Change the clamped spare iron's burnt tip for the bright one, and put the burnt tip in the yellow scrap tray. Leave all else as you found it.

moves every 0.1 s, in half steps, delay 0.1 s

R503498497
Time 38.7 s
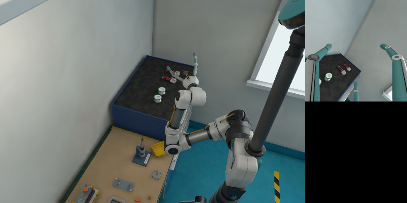C543 R553700541489507599599501511175t500404700i583548700m417548700e540780461

R501496496
R494490492503498497500
R482480487506494490500
R466470478513490482500e501502511
R449458467518486473500e501500517
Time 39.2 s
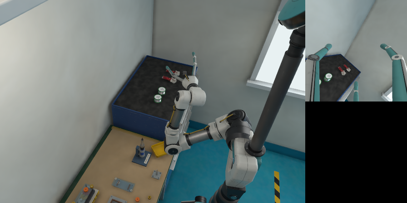C543 R550697540486504599599496514175t500404700i583548700m417548700e539780461

R434446454523484467500e500498521
R422434440530480462500e497492521
R411422426537476460500e493488526
R403414408541474462500e489482531
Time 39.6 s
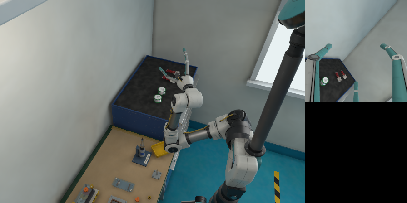C543 R536686531475493597594472522175t500404700i583548700m417548700e539779465

R400404390546472468500e487470536
R401394367547468480500e482458540
R410384348548462491500e476442546
R420380327547458504500e472426550
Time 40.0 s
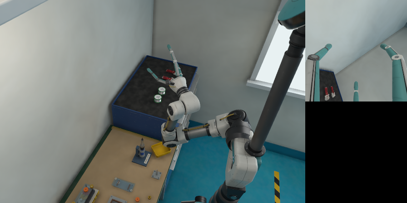C543 R517667509457472586584452527175t500404700i583548700m417548700e535771471

R430380309546452511500e473412556
R440390294542448515500e475398560
R446406287541446514500e479384564
R449432290539450507500e485378569
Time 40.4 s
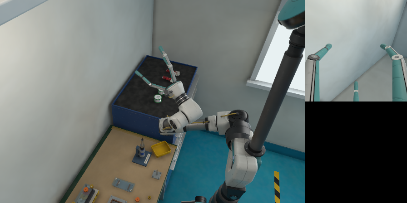C543 R504647473439449561578450537175t500404700i583548700m417548700e530754480

R445460301537456500500e494372569
R438488324535464493500e505366571
R430512355532472488500e517364573
R421534392527482481500e525370569
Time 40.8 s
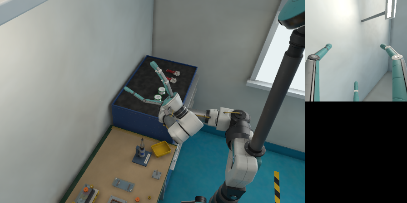C543 R493642440428440534569440541175t500404700i583548700m417548700e530730490

R413548435521492479500e536368568
R412554477515502476500e544370562
R416550515510508477500e553376561
R425544544504514480500e559378551
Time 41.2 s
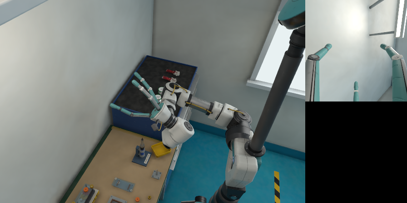C543 R477651433421446528561428534175t500404700i583548700m417548700e536707500

R438534560500516482500e561388542
R453524570496518486500e563392531
R468512573492518488500e564398521
R480504575491520489500e563404512
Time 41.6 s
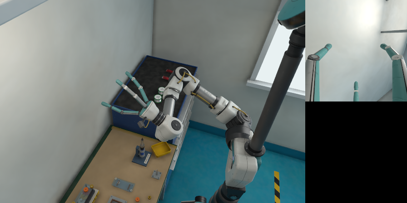C543 R467657445420453537558424529175t500404700i583548700m417548700e547688506

R490498576491520492500e561414506
R497494577490520494500e560424504
R504492578489520498500e558432503
R510488577489520501500e554440502
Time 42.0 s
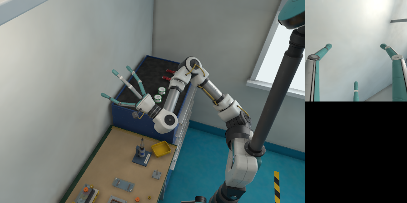C543 R465657460424458549559423526175t500404700i583548700m417548700e557674506

R514486573489518501500e550450501
R516484567490518502500e546458502
R517486557490516502500e538466501
R515488547493514502500e531472501
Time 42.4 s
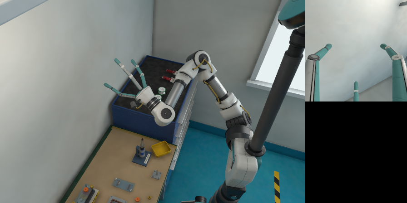C543 R468656474430460560563426524175t500404700i583548700m417548700e565665506

R512490535493510502500e526480501
R512492523e517488502
R506494511497504500500
hold
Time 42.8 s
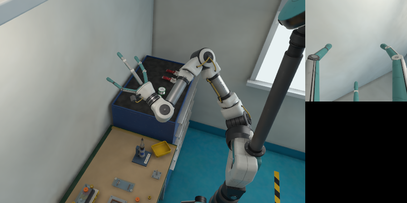C543 R470655480433462564564427524175t500404700i583548700m417548700e569662506

hold
hold
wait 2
R505496494
R507494492
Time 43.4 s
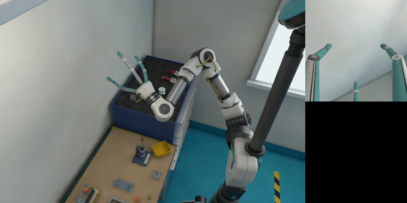C543 R470654480434462564564427523175t500404700i583548700m417548700e569662506

hold
hold
hold
R501500496
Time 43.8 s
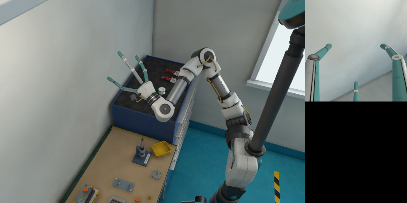C543 R470654479434462564564427523175t500404700i583548700m417548700e569662506

R502502494498498499500t500506500i495497500m505497500
R504508493494498495500t500512500i490494500m510494500
R506518490489496488500t500512500i490494500m510494500
R509530487482494481500t500511500i491495500m509495500e504506514
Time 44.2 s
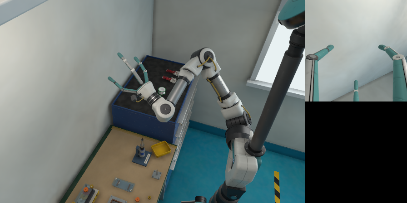C543 R470656479432466565562426526157t500415700i574542700m426542700e569662506

R512542484476492476500t500511500i490495500m510495500e506506518
R514550481471490472500t500511500i490495500m510495500e506510521
R516558482468490470500t500511500i491495500m509495500e503514524
R516562482467490468500t500511500i491494500m509494500e503516527
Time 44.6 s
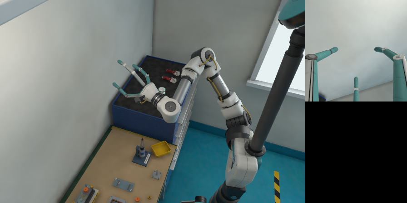C543 R472666476425488564548423541130t500429700i562536700m438536700e570664509

R516564485467490468500t500511500i491494500m509494500e503518527
R519564484468490470500t500511500i490494500m510494500e504520530
R520568489468492470500t500511500i490494500m510494500e502522531
R520570489467492468500t500501500i499499500m501499500e504522532
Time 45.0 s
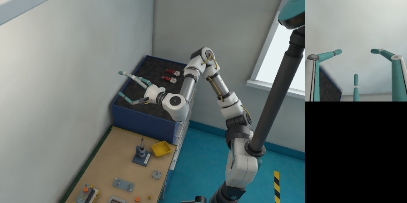C543 R474680474421514560531425559102t500443700i550529700m450529700e570666513

R521574491467494468500t500512499i485491499m515491499e504526535
R523576491465492470500t500502500i498499500m502499500e504530538
R525580493465494470500t500503500i497499500m503499500e504534541
R525582495465494470500t500498500i503502500m497502500e506536542
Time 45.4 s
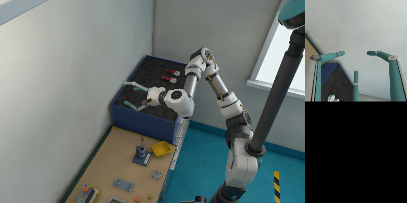C543 R478695473424540551515435574089t500449700i544525700m456525700e571671519

R527586497467494468500e507538543
R528590498467494468500e509542548
R531592501465496470500e512546550
R531596503465496470500e514552551
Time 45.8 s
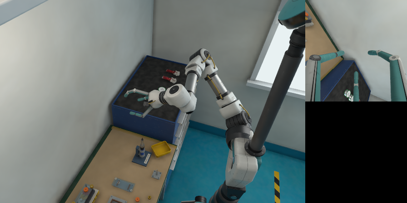C543 R483713472432563538502450587089t500449699i544526699m456526699e572677526

R533600505465498470500e517556554
R536604505465498470500e518562555
R537606506464498469500e522566557
R539606507465498470500e527566555
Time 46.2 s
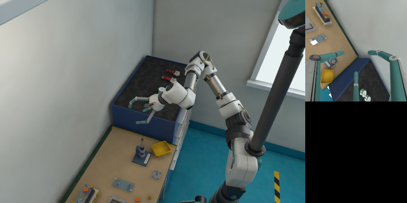C543 R490732472444580521493470595089t500449699i544526699m456526699e575687535

R535602509468498473500e528562548
R533590508473498476500
R526568504480500480500
R519544503486500488500
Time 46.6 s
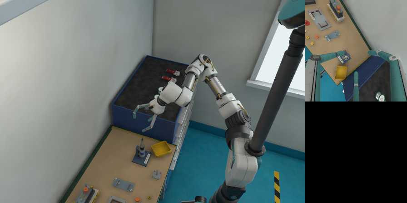C543 R496750473457590506489488599089t500449699i544526699m456526699e579697542

R510522498492500493500
hold
hold
hold
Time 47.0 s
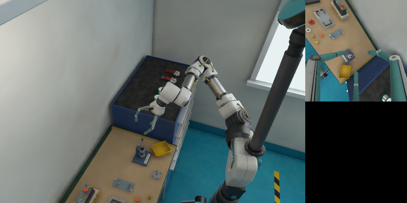C543 R497753473460592503489492599089t500449699i544526699m456526699e580699544

hold
hold
R501498498
R500498500
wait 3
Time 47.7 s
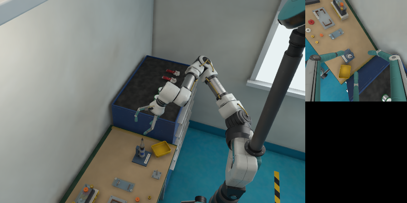C543 R497753473460592503489492599089t500449699i544526699m456526699e580699544

R503506497t500503500i498499500m502499500
R503518497500502497500t500509500i493496500m507496500
R497540497497508492500t500512500i490494500m510494500
R491556498495514485500t500512500i490494500m510494500
R484572497493520478500t500512500i490494500m510494500
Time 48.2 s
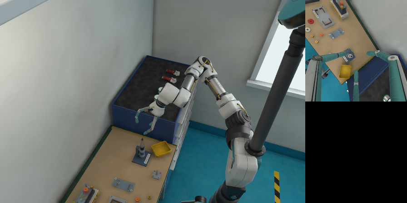C543 R497757473462593503491493599071t500459699i537521699m463521699e578701543

R481578497491522471500t500512500i490494500m510494500e459520483
R481584497491524468500t500501500i499499500m501499500e453522478
R486584498492526467500t500511498i486492497m514492497e454520476
R491584498493526468500t500502500i498499500m502499500
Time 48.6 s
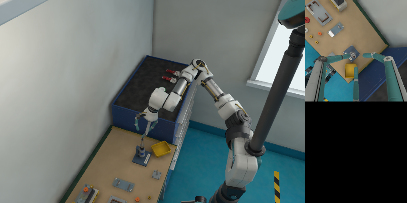C543 R495772473480598502504499600051t500469699i528516700m472516700e569704539

R494582498495526469500t500504500i496498500m504498500
R496578499495524475500t500509498i488493497m512493497
R497572497497522482500t500500501i500500501m500500501
R500564497499518492500
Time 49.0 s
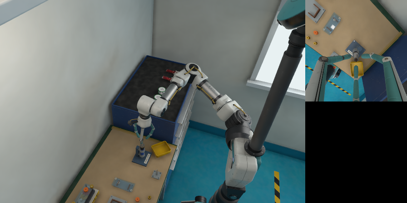C543 R494787473498600500519500598026t500479698i517509697m483509697e562709535

R503554497500516497500
R503542497t500498500
R501532498500506500500
R501520498
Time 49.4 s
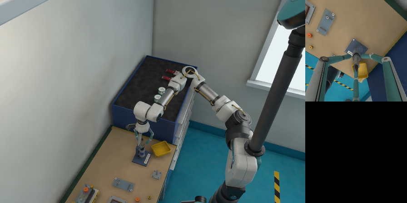C543 R494796473501600500527500596039t500474700i523513700m477513700e561713535

hold
hold
hold
R501498498t500503500i497498500m503498500
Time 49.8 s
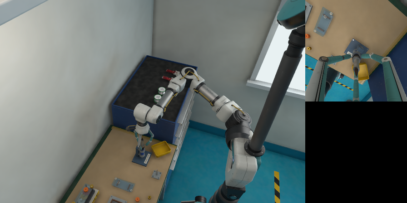C543 R494798473501600500528500596040t500474700i523513700m477513700e561714535

R501500498t500505500i495497500m505497500
Rt500505500i495497500m505497500
Rt500505500i495497500m505497500
Rt500505500i495497500m505497500
Rt500505500i495497500m505497500
